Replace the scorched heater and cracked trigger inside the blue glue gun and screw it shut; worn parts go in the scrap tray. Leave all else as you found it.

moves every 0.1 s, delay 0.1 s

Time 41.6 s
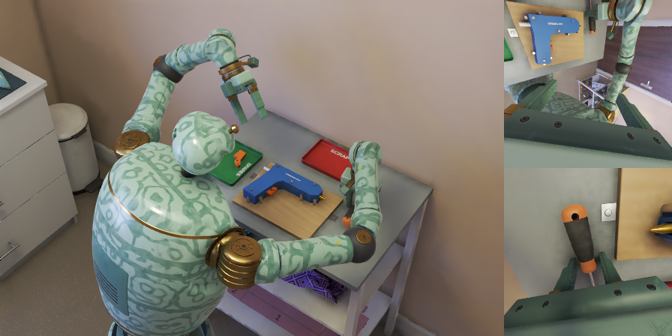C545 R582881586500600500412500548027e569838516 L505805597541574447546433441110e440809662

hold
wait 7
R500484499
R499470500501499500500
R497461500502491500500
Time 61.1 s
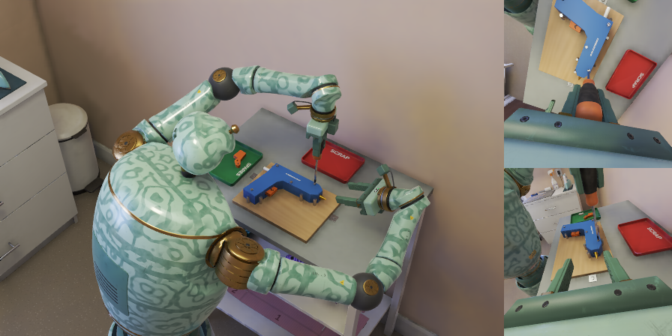C545 R568853576427541554560500580057e571847486 L551836599500600500562500579029e483792623

L498501500500559500500
L498502499500555500500
L498505499500536500500
L499507500500511500500
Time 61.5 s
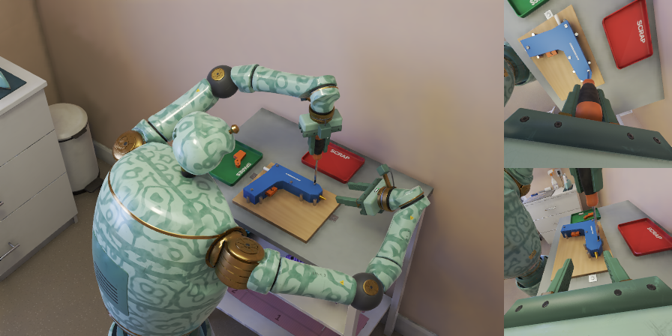C545 R568853576427541554560500580057e571847486 L550836599500600500599500510029e482791623

L500505500500479500500e503509504
L501504500500454501500e504508501
L502504501500441501500e502508502
L501504501500439500500
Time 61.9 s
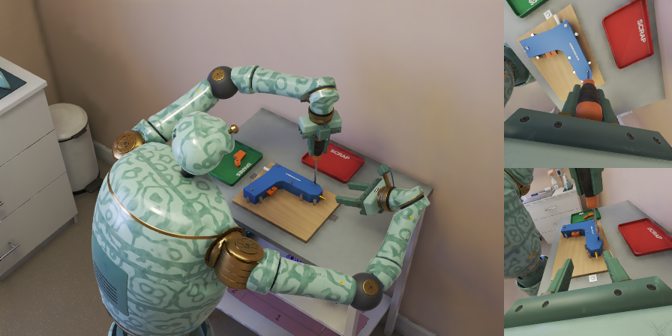C545 R567853576427541554560500580057e571847486 L550837599500600500589500545029e483793624

L501504501500439500500
L501504501500439501500
L501504501501438501500
L500504501501438501500
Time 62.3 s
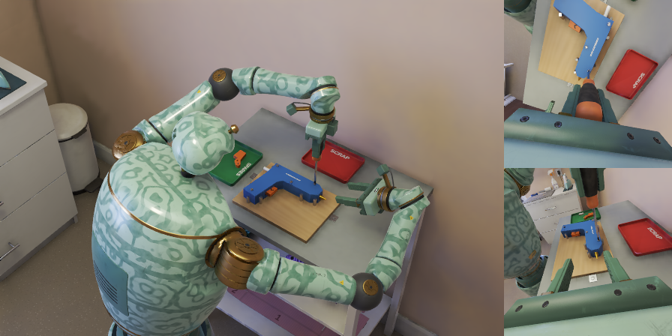C545 R567853576427541554560500580057e571847486 L551837599500600500523500597029e484795624

L500504502501439500500
L500504502500439501500
L500504502500439501500
L499504502501439501500e501510504
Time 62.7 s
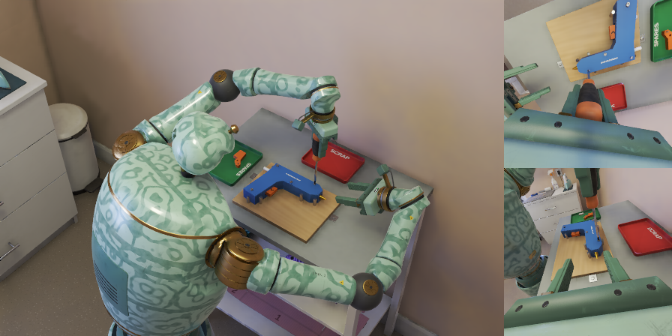C545 R567853576427541554560500580057e571846486 L551837600500600500441500581029e484796625

L498504502501439501500e502513505
L498504502500438501500e501511505
L498504501500438501500
L498504501500439501500
